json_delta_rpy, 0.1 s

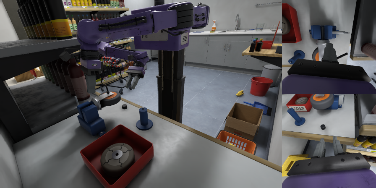R 397 7 946, 81 16 -56, 20 -98 2, 28. L 642 23 1030, 20 -5 -98, -27 -96 0, 0. Base. Camera 912 505 1252, -69 -57 -45, -60 79 -8

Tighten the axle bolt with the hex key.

{"right": {"position": {"x": -10.6, "y": -2.7, "z": -24.6}, "rotation": {"roll": -0.9, "pitch": 3.2, "yaw": -0.7}}, "left": {"position": {"x": -14.4, "y": -5.1, "z": -0.2}}}
